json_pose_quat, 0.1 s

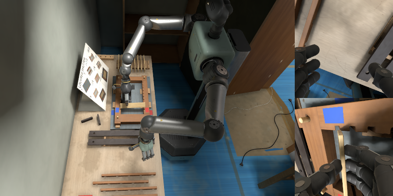R 546 135 77, -5 54 -84, -2 -84 -54, 0, tips 0 -10 144, 23 8 146, 0 7 146, -23 7 146. L 454 505 135, 0 -1 -100, 36 -93 1, 72, tips 0 46 145, 23 -44 147, 0 -44 146, -23 -44 147. Base. Camera 565 969 1289, -11 -58 -81, -99 7 9
{"right": {"position": [0.546, 0.135, 0.077], "rotation": [0.280, -0.960, 0.003, 0.025], "gripper": 0.000, "thumb": [0.000, -0.010, 0.144], "index": [0.023, 0.008, 0.146], "middle": [0.000, 0.007, 0.146], "ring": [-0.023, 0.007, 0.146]}, "left": {"position": [0.454, 0.505, 0.135], "rotation": [0.003, 0.983, 0.185, -0.002], "gripper": 0.072, "thumb": [0.000, 0.046, 0.145], "index": [0.023, -0.044, 0.147], "middle": [0.000, -0.044, 0.146], "ring": [-0.023, -0.044, 0.147]}, "base": [0.000, 0.000, 0.000]}

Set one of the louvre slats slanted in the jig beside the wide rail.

{"right": {"position": [0.548, 0.136, 0.074], "rotation": [0.286, -0.958, -0.011, 0.025], "thumb": [0.000, 0.015, 0.129], "index": [0.023, -0.007, 0.139], "middle": [0.000, -0.008, 0.139], "ring": [-0.023, -0.007, 0.140]}, "left": {"thumb": [0.000, 0.047, 0.145], "index": [0.023, -0.045, 0.147], "middle": [0.000, -0.044, 0.147], "ring": [-0.023, -0.045, 0.147]}}
